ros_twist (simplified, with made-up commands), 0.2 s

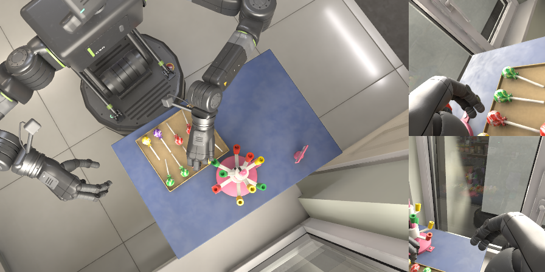R 460 -256 1049, 29 54 -79, 96 -15 25, 47, tips 15 16 124, 23 77 126, 7 78 125, -10 40 66, -21 39 60. L 566 -33 864, 19 -7 -98, -58 79 -17, 33, tips 15 -23 124, 23 -71 126, 7 -71 125, -10 -41 67, -21 -39 59. Camera 667 -87 1899, -13 10 -99, 67 74 -1

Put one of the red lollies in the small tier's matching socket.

right_twist: {linear: {x: -0.134, y: -0.166, z: 0.031}, angular: {x: 0.07, y: -0.22, z: 0.57}}
right_gripper: {position: 0.047}
right_thumb: {thumb_x: 0.000, thumb_y: 0.000, thumb_z: 0.000}
right_index: {index_x: 0.000, index_y: 0.000, index_z: 0.000}
right_middle: {middle_x: 0.000, middle_y: 0.000, middle_z: 0.000}
right_ring: {ring_x: 0.000, ring_y: 0.000, ring_z: 0.000}
right_little: {little_x: 0.000, little_y: 0.000, little_z: 0.000}
left_twist: {linear: {x: 0.021, y: -0.057, z: -0.026}, angular: {x: 0.12, y: -0.02, z: -0.12}}
left_gripper: {position: 0.033}
left_thumb: {thumb_x: 0.000, thumb_y: 0.000, thumb_z: 0.000}
left_index: {index_x: 0.000, index_y: 0.000, index_z: 0.000}
left_middle: {middle_x: 0.000, middle_y: 0.000, middle_z: 0.000}
left_ring: {ring_x: 0.000, ring_y: 0.000, ring_z: 0.000}
left_little: {little_x: 0.000, little_y: 0.000, little_z: 0.000}
